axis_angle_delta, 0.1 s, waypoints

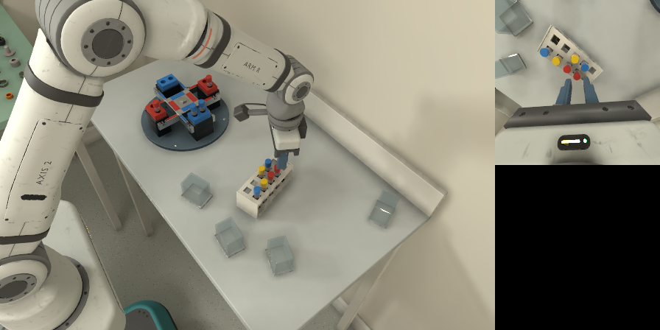R 600 14 114, 0 0 -100, 43 90 0, 22. Base. Camera 230 -432 818, 33 52 -79, 85 -53 1

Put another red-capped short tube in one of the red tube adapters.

position: -0.1 -0.1 -1.1; rotation: -0.11 -0.06 0.99 0.6
